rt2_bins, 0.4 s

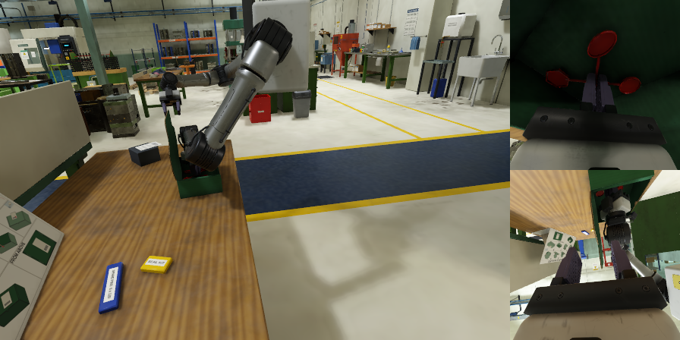R 492 -156 1064, -18 71 -68, -97 -24 1, 50. L 382 7 827, 0 0 -100, 56 83 0, 4. Base. Camera 77 1099 1332, 3 -90 -43, -100 -1 -6

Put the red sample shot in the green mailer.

0 128 128 128 128 128 128 121 128 128 123 128 128 128 255 128 128 128
